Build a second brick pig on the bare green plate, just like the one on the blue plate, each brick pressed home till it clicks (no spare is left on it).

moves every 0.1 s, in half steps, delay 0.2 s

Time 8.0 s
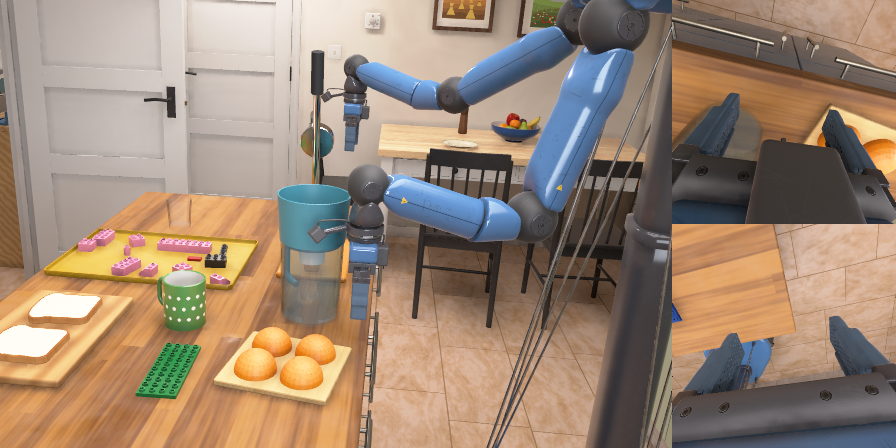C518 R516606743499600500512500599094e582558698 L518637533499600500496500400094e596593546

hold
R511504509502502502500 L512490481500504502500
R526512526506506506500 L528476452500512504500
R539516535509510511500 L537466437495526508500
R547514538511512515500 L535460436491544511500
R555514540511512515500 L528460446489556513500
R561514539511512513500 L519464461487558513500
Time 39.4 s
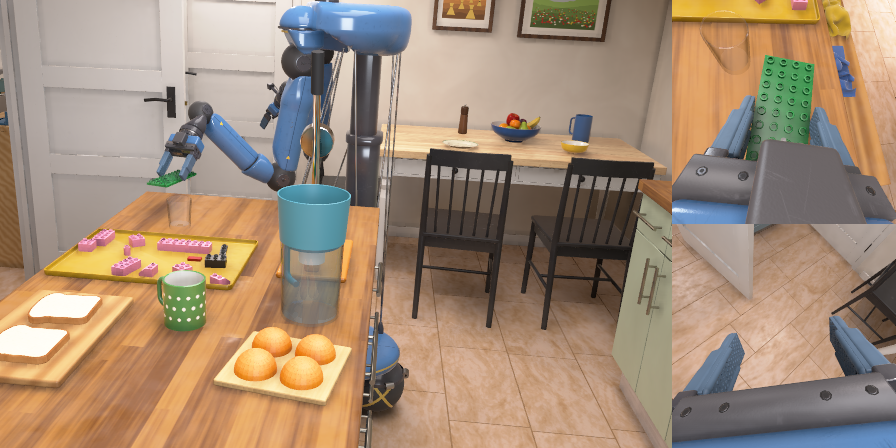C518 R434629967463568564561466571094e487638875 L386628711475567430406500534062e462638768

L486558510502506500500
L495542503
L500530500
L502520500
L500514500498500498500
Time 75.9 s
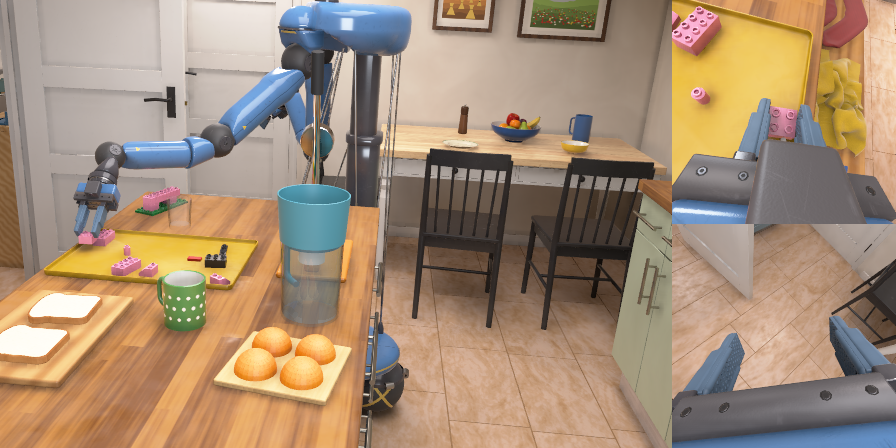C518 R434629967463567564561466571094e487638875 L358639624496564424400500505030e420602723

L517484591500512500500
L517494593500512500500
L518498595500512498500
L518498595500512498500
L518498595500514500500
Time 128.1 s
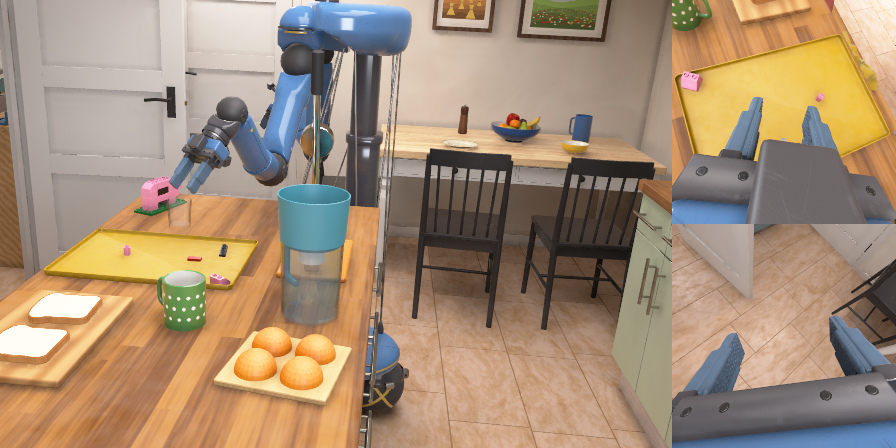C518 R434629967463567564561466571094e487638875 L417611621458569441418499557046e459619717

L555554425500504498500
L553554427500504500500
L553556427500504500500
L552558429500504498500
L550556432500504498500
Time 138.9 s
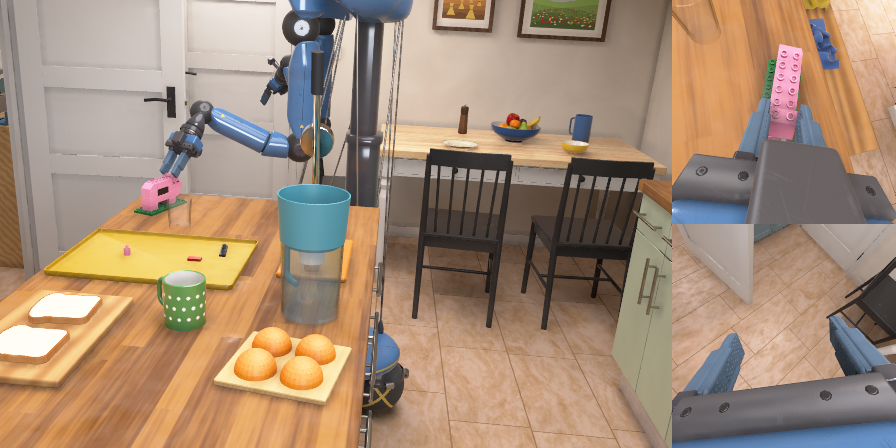C518 R434603967463567564561466571094e487613875 L382629726469569435410500543031e476613772

L500506500
L500514500
L500524500502498498500
L500522498
L500520498
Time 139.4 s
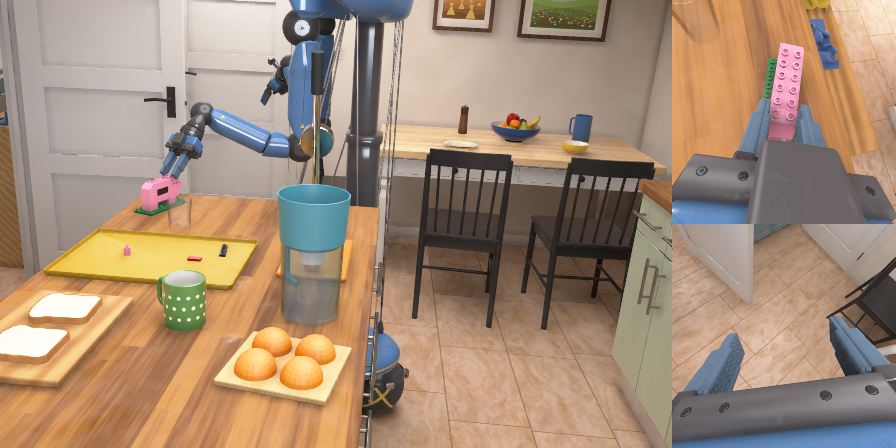C518 R435603967463567564561466571094e487613875 L383630726469569434410500543031e477613772

hold
hold
L500510500502500498500
L500502500500500500515
L500500500
hold
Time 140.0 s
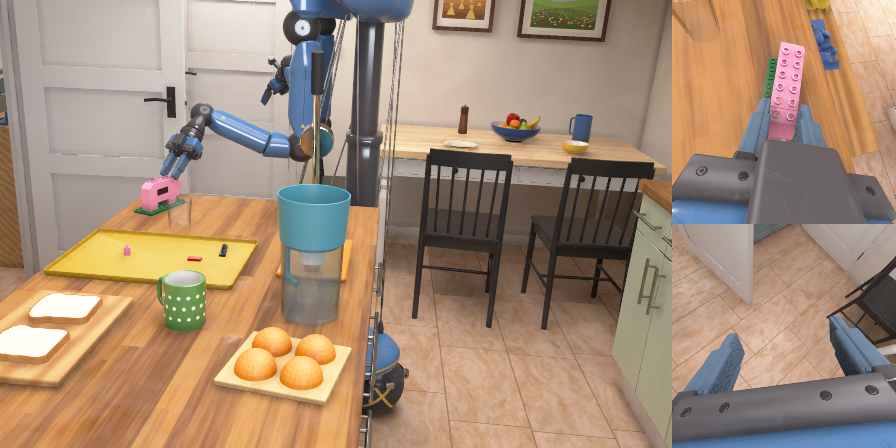C518 R435604967463568564561466571094e487613875 L383631726469569434409499542031e477613772

hold
hold
hold
L500494500
L506470499
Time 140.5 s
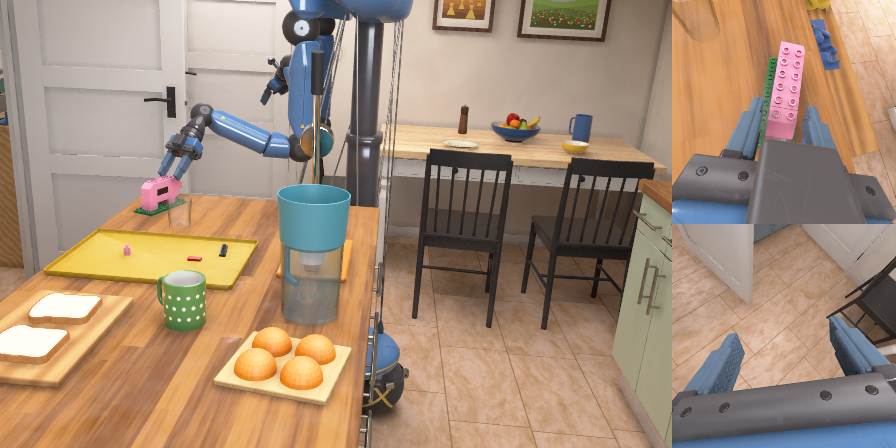C518 R434603967463567564561466571094e487613875 L383631726469568434409499542046e477613772

L516444493500498500500
L527440464500494500500
R500500500 L536450431500492500500
L537466411500490500500
L535478403498490500500
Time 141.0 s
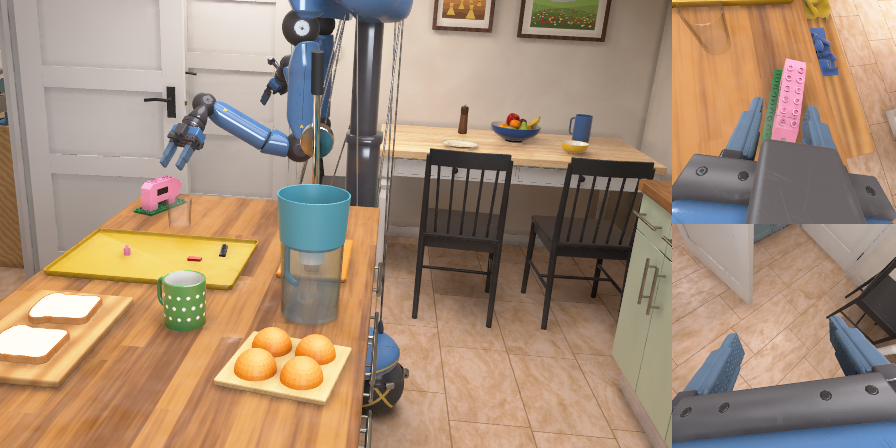C518 R434603967463567564561466571094e487613875 L386621723470569434409499541046e476613772

L533484401498490500500
L535488401498490500500
L535492403498492500500
L535496403498492500500
L535504401498490500500
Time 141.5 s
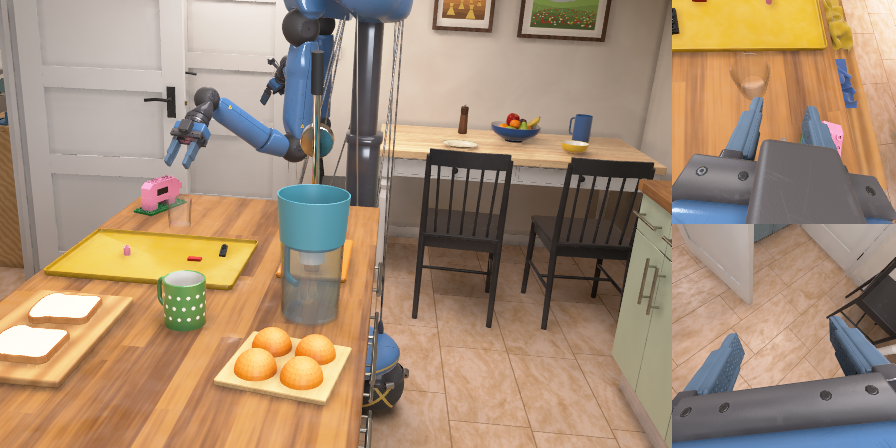C518 R434603967463567564561466571094e487613875 L396615696476568431405500532046e471613770

L535510401498490500500
L535516401500490500500
L535522403500490500500
L533526404498490500500
L532530406498490500500
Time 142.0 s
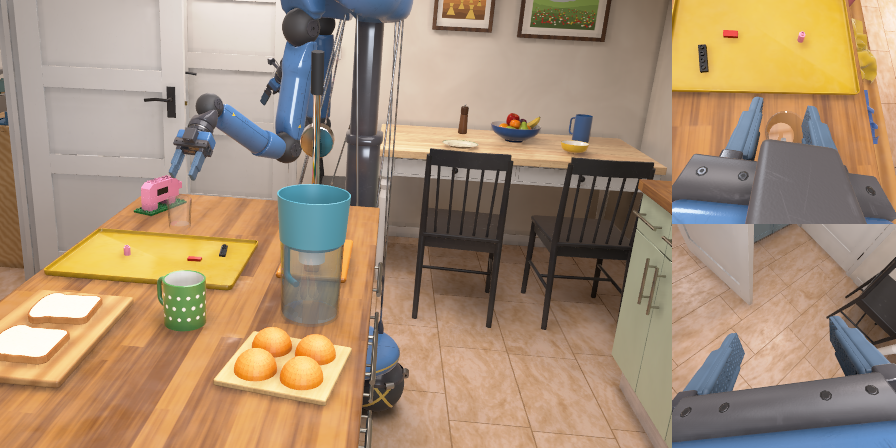C518 R434603967463567564561466571094e487613875 L406616669482568429403500524046e465612762

L532536406498490502500
L532540408498490500500
L531544410500492500500
L531544410500492500500
L531546412500490500500
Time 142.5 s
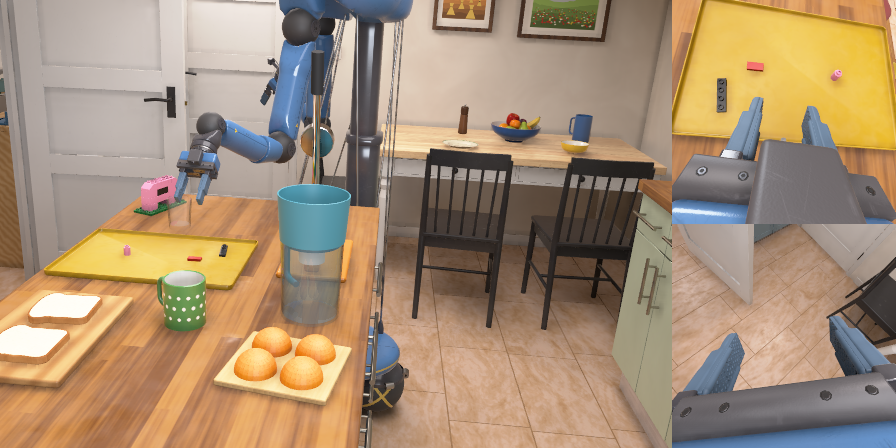C518 R434603967463567564561466571094e487613875 L415625642489567427401500515046e461610750

L528546418498492500500
L520544437498494500500
L514538458500496500500
L506522481
L501508496
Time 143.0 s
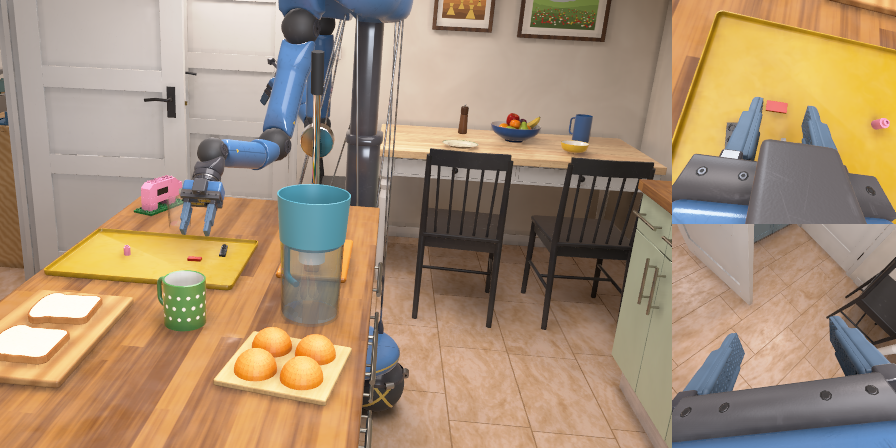C518 R434603967463567564561466571094e487613875 L423637620495567426400500507046e459605736

hold
hold
hold
hold
L497528493
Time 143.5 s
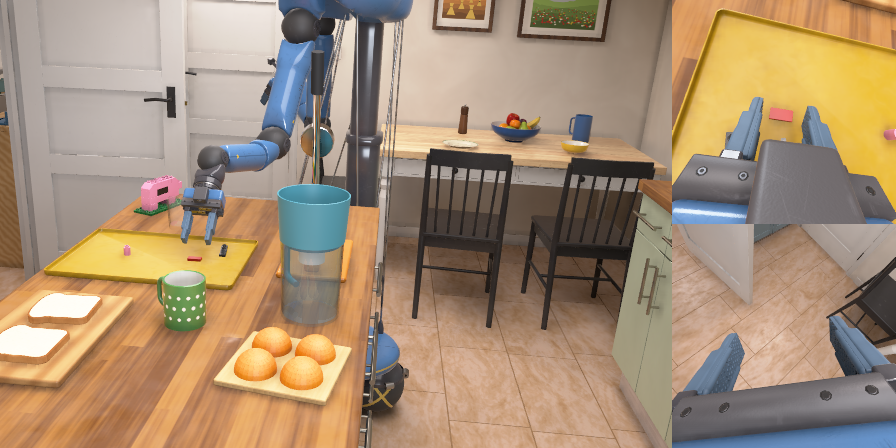C518 R434603967463567564561466571094e487613875 L424640617495567426400500507046e459604734

L499550485
L499534485
L500510490
L499502494
L501504496
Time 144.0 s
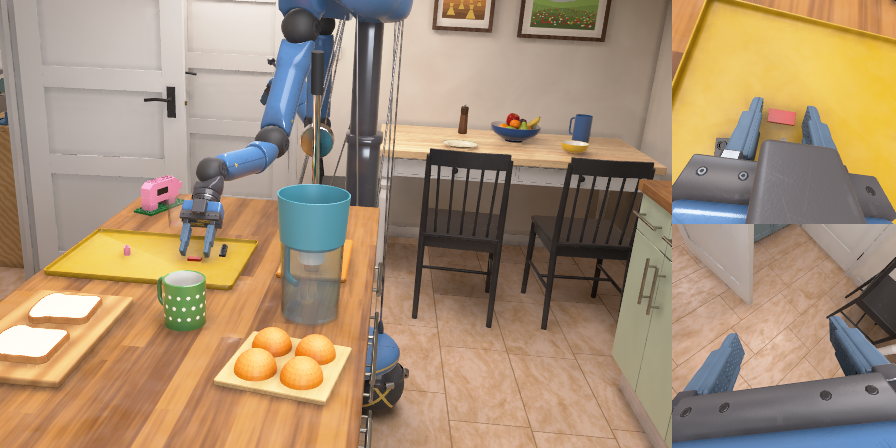C518 R434603967463567564561466571094e487613875 L424647615495567426400500507046e458603732

L500504500
L500502500
hold
L500500500500500500460
L500500500500500500460
L502500500500500500460
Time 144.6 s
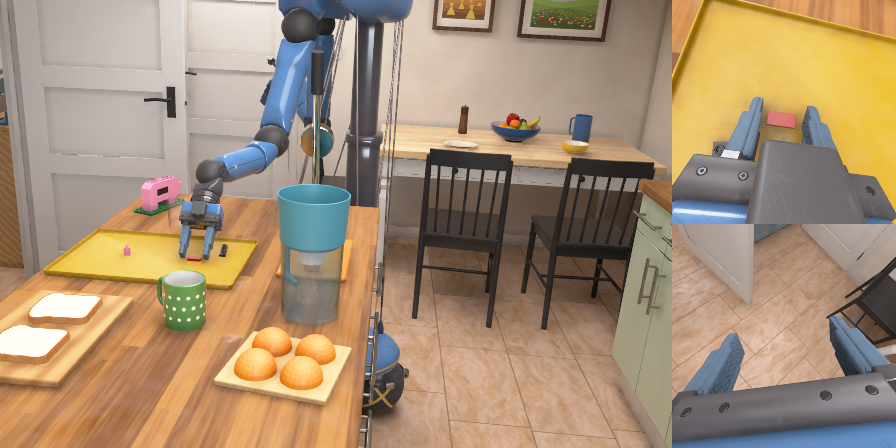C518 R434603967463567564561466571094e487613875 L424648614495567426400500507046e457602731

L500498500500500500461
L500500500
L500500500
hold
hold
L496470511
